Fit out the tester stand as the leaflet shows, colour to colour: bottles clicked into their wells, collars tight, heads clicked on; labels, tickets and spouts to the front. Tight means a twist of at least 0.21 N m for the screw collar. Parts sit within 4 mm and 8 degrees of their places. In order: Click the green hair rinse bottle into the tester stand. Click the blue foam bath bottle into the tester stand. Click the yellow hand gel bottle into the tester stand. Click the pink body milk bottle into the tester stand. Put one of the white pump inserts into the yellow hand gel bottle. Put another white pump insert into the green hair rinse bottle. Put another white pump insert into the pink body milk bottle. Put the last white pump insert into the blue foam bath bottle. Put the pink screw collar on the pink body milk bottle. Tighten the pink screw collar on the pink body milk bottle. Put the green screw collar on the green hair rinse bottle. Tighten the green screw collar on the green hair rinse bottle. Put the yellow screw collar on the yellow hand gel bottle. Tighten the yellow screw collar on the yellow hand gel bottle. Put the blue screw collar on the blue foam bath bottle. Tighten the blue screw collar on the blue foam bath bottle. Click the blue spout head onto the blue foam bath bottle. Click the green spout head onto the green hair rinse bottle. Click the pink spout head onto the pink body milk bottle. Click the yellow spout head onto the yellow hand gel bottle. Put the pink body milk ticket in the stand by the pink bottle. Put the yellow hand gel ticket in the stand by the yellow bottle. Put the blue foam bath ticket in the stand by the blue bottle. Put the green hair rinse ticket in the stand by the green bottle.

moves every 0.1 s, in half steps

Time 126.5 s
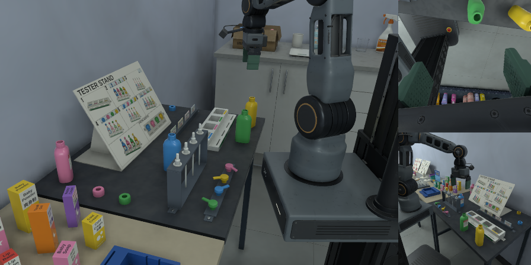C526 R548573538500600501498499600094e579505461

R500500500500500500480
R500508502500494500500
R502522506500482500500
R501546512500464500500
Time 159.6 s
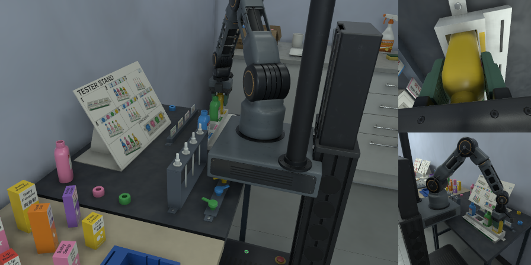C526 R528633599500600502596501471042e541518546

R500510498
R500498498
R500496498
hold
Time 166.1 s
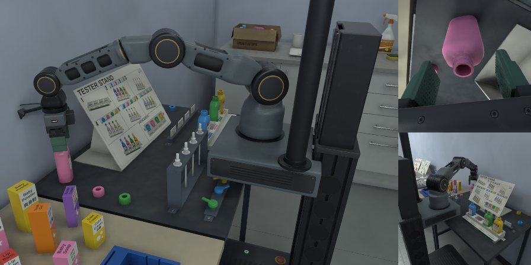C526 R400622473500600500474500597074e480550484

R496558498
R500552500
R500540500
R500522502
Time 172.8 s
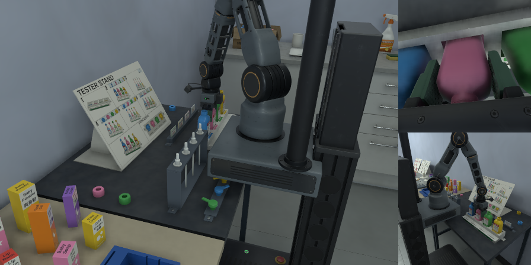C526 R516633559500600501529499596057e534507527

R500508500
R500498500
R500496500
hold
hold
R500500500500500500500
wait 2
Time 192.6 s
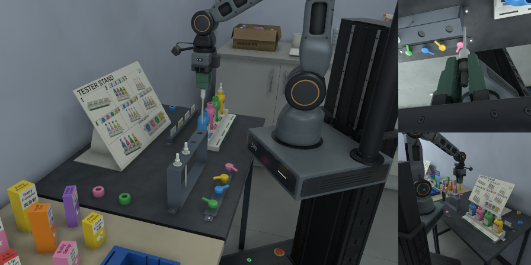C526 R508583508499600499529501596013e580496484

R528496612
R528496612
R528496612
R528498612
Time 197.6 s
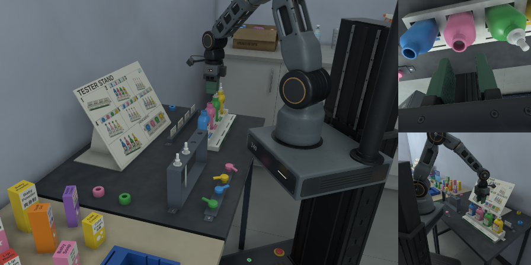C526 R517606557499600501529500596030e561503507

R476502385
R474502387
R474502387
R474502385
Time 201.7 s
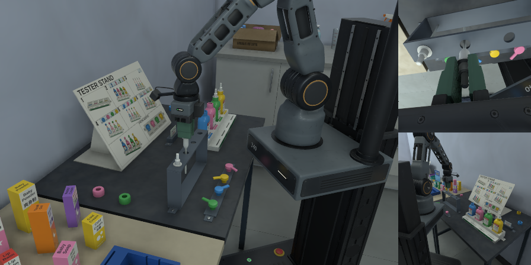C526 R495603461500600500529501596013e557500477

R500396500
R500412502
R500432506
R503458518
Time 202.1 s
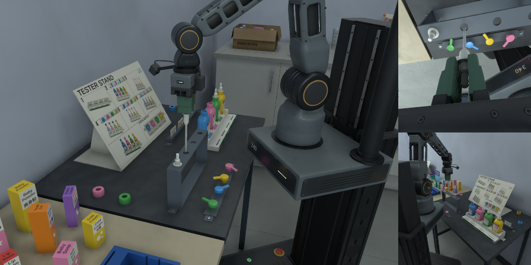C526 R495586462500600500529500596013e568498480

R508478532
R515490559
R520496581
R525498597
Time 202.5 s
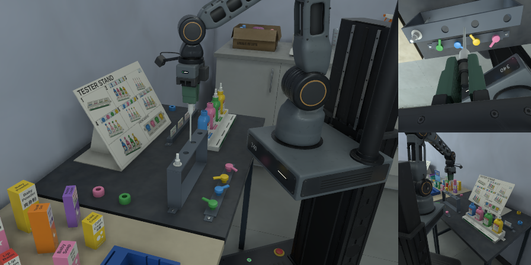C526 R499584475500600499529501596013e573497482

R527496603
R529496608
R529496610
R527498609
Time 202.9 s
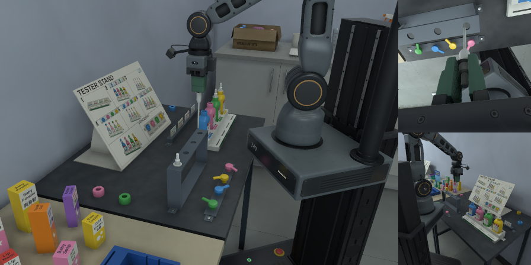C526 R505583498500600499529501596013e579496484

R527498609502500500500
R527496607
R527496607
R527496609
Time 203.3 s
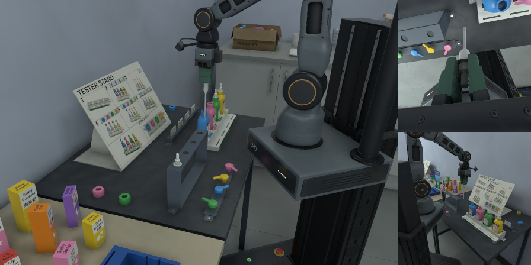C526 R510583520500600499529501596013e579496485

R529498610
R529496610
R527496609
R525498607
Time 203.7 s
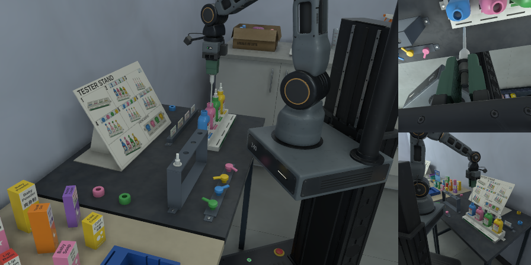C526 R516582542500600499529501596013e574497490

R523498599
R520498577
R513498553
R507500528
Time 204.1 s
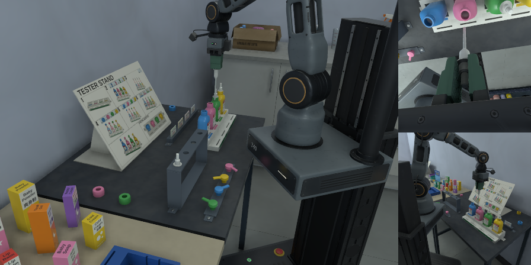C526 R520581557500600500529500596013e571498497

hold
hold
hold
R486502501
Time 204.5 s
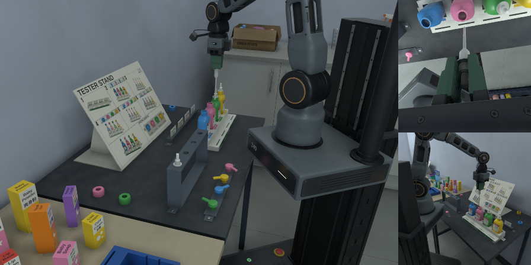C526 R520581557500600500529500596013e570498497

R474506505
R474520505
R484534503
R494556502
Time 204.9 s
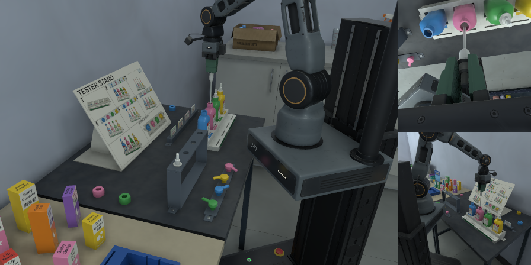C526 R516585558500600500529500596013e567500501

R498576500
R500586500
R500584500
R500570500
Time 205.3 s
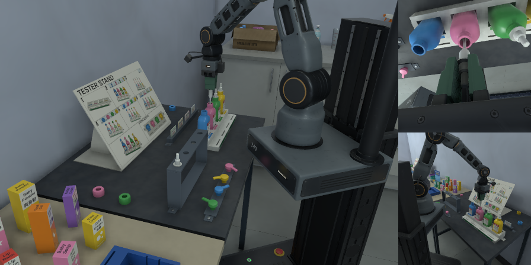C526 R515602558500600500529500596013e561503507

R500554500
R500540500
R500536500
R500532500
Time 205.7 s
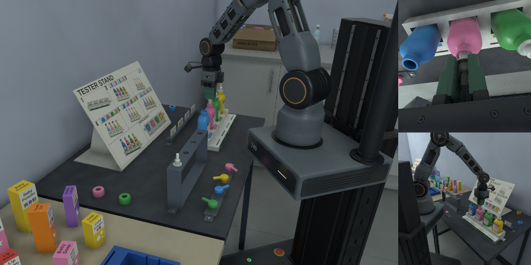C526 R515613558500600500529500596013e558505511

R500530500
R500518500
hold
hold
hold
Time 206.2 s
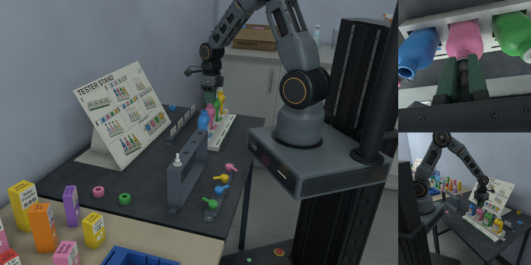C526 R515616558500600500529500596013e556507513

R500500500500500500517
hold
hold
hold
hold
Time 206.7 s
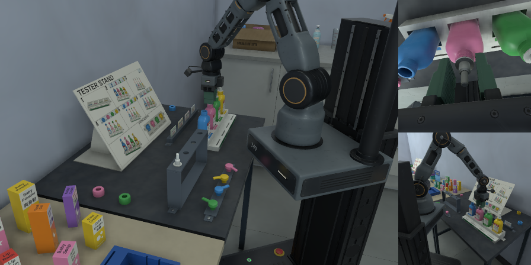C526 R515616558500600500529500596030e556507513

hold
R500490500
R500472500
R500458498
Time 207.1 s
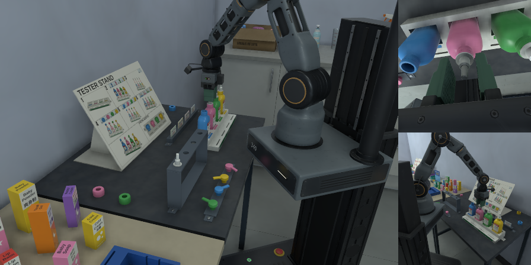C526 R515612558500600500529500596030e557506512

R500452494
R495460482
R492476464
R487492437
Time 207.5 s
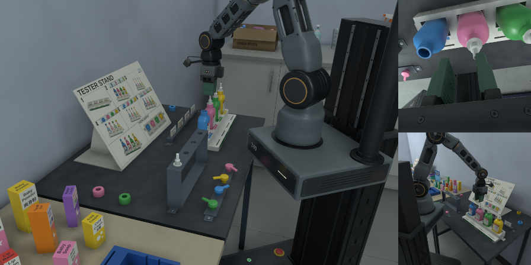C526 R515606554500600500529500596030e560503506

R480500415
R477502399
R477502391
R476502389
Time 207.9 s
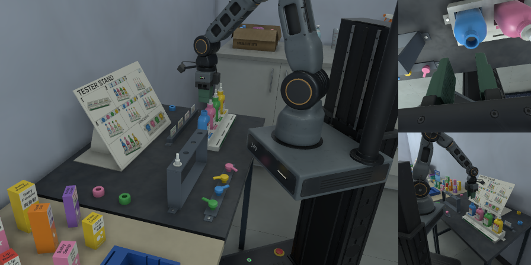C526 R510606532500600501529499596030e562500497

R476504389
R476504389
R476502387
R476502387
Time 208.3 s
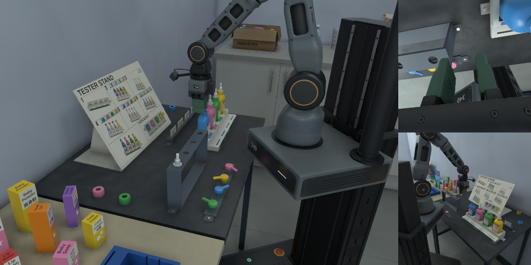C526 R504606508500600501529499596030e564499490

R474504389
R476504389
R476502389
R476502387
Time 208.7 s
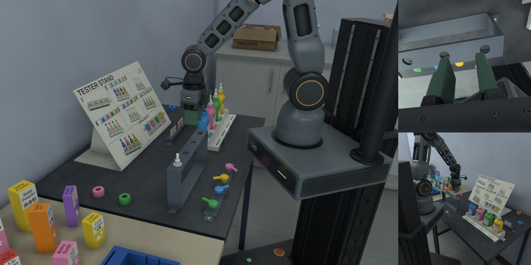C526 R500607488500600501529499596030e562499485

R474502387
R474504389
R474504389
R473502391
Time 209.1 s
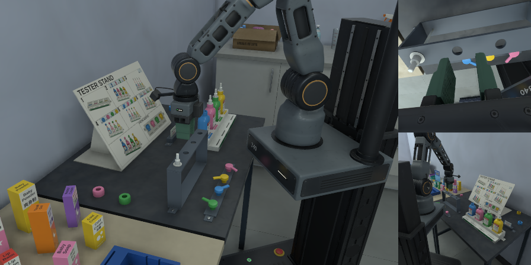C526 R495607465500600500529500596030e556501478

R475502395
R480504413
R485506435
R490504461
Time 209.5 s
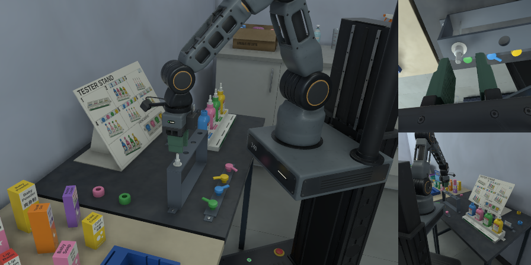C526 R490608446500600500529500596030e551504471

R495502484
hold
hold
R498518500
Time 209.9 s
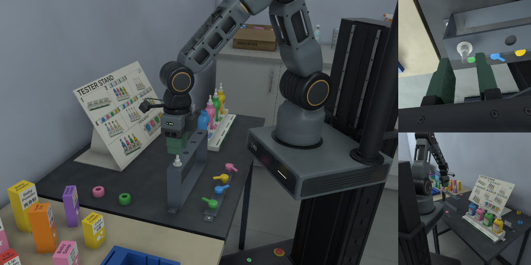C526 R490609445500600500529500596030e550504470

R498538500
R498550500
R500546500
R502530500
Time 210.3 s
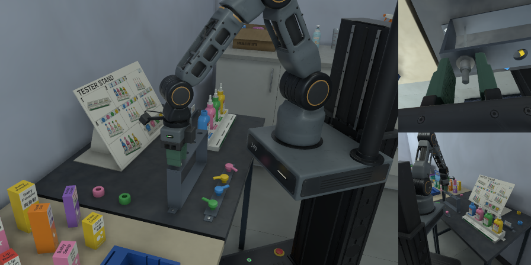C526 R490618444500600500529500596030e545507468

hold
hold
R500498500500500502478
hold
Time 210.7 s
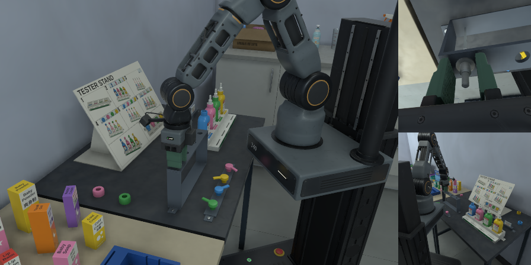C526 R490618444499600500529501596030e544508468

R500500500500500500500
hold
hold
hold
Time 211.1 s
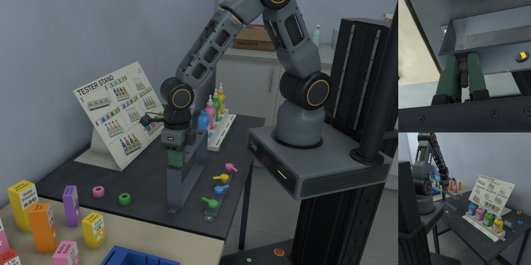C526 R490619444499600500529501596013e544508468

R500496502
R500480500
R500458500
R500428500
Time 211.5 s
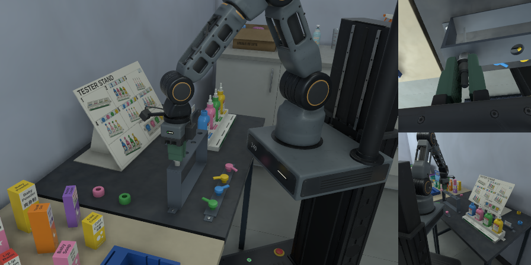C526 R490613444499600500529501596013e547506469

R500404500
R500392500
R500394500
R500414502
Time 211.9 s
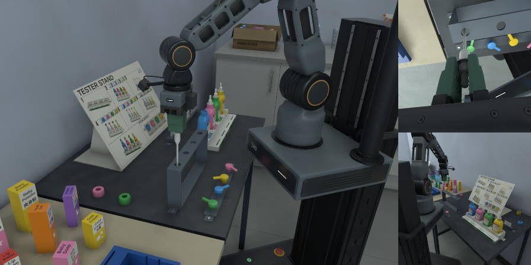C526 R490591445499600499529501596013e558501473

R502438508
R505466524
R512484545
R518494575
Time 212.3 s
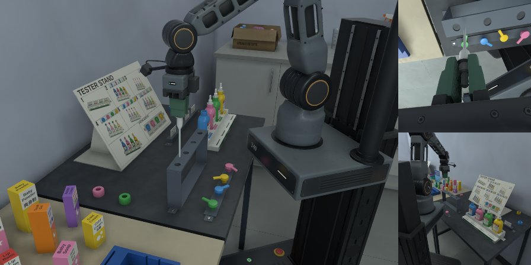C526 R492584451499600499529501596013e563499477

R523494597
R529494610
R530496614
R528496614
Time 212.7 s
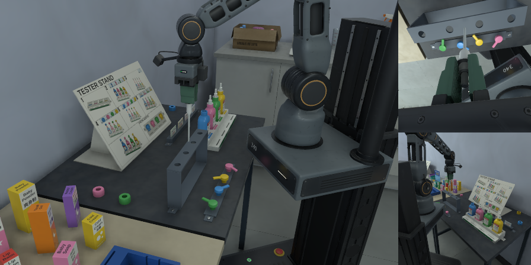C526 R498583474499600499529501596013e573497482

R528496614
R528496614
R528496614
R528496616
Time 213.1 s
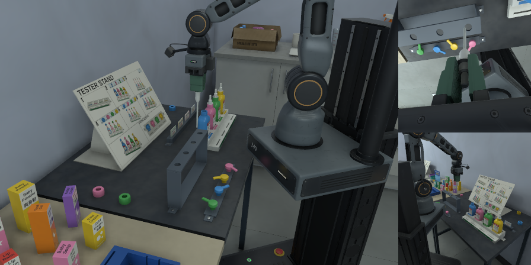C526 R503582494499600499529501596013e579496484

R528496616
R528496614
R528496614
R528496612
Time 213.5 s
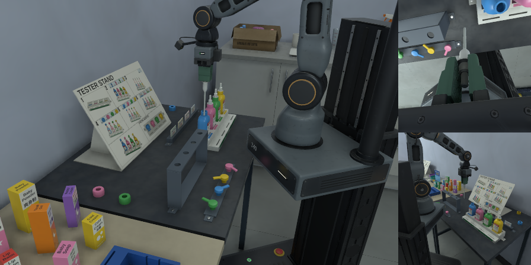C526 R510581521499600499529501596013e579496485

R527496605
R520498585
R513498559
R506498530
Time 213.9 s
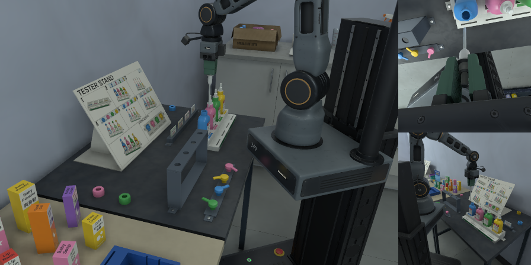C526 R513581536499600500529501596013e575497489

hold
R500500502
hold
R496502502
R486504503
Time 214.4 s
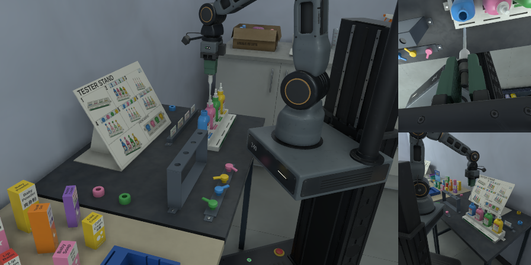C526 R514581537499600500529500596013e575497489

R476508507
R476520507
R482534505
R492556502
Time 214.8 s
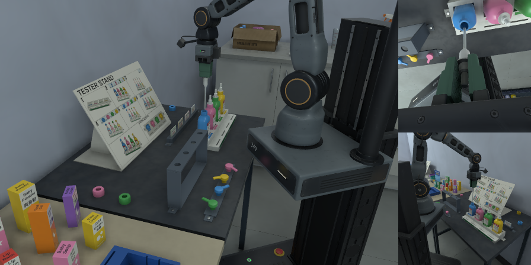C526 R509585538500600500529500596013e570498492

R498574500
R500586500
R500586500
R500572500
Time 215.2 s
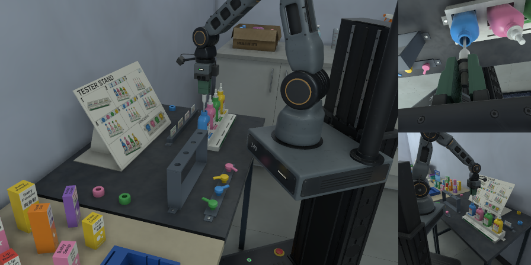C526 R509602538500600500529500596013e563500498

R500554500
R500542500
R500536500
R500534500
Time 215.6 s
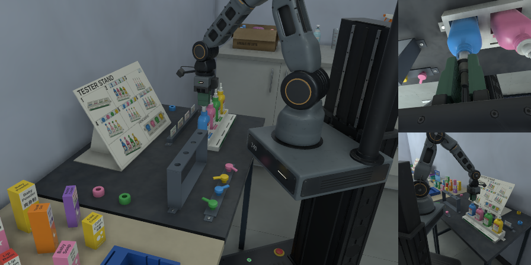C526 R509611538500600500529500596013e557503502

R500530500
R500518500
hold
R500500500
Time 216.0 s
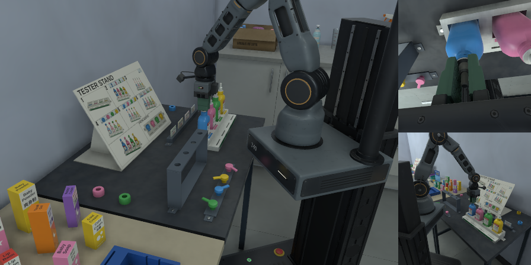C526 R509616538499600500529500596013e555504504

hold
R500500500500500498517
hold
hold
hold
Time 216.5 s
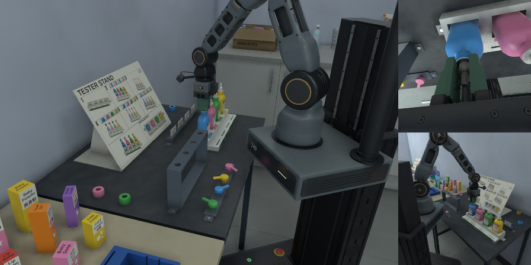C526 R509616538500600500529500596015e555504504

hold
hold
R500498500
R500484500
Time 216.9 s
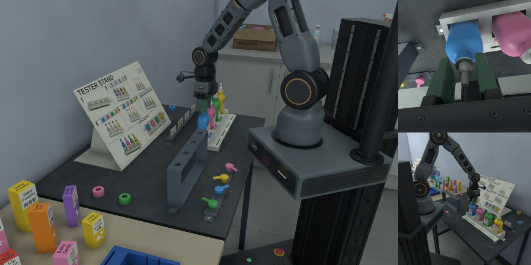C526 R509616538500600500529500596030e555504504

R500466500
R498454498
R494454494500500500519
R483466483
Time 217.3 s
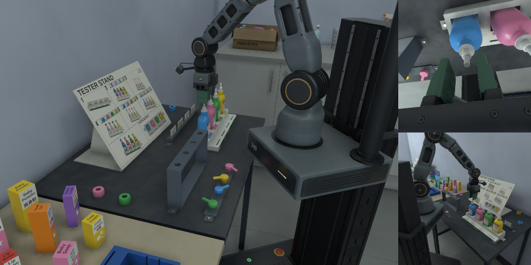C526 R508607537500600500529500596030e559501500

R472484469500498500500
R454502452500496500500
R441514437500494500500
R433524429500494500500
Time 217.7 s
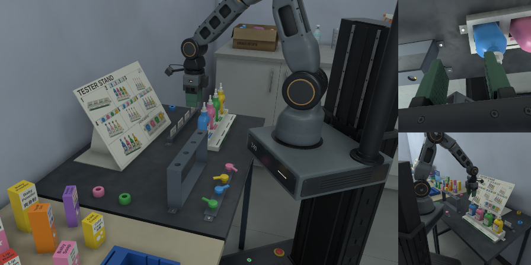C526 R500607529500600500527499596049e556502498

R430530424500494502500
R430536422498494502500
R430538422498494500500
R430540424500494500500
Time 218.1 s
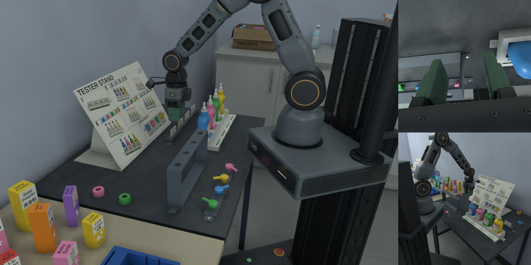C526 R485614513500600500523500597049e545506495

R430540424500494502500
R430540424498494502500
R430540424498494502500
R428540424500494502500
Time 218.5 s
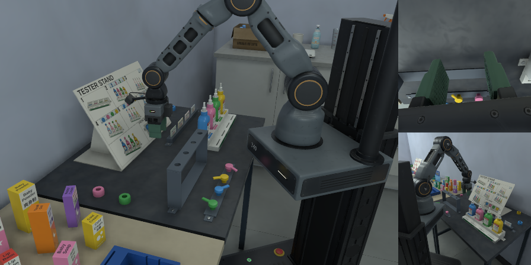C526 R469623495500600500518500598049e532514490

R430540424500494502500
R430540424500494500500
R430540424498494500500
R430540424498494502500
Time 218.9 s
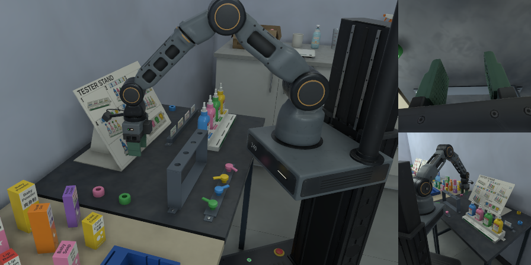C526 R454631479500600500514500599049e521526483

R430540424500494502500
R428540424500494502500
R428540424500494502500
R431538428498494500500
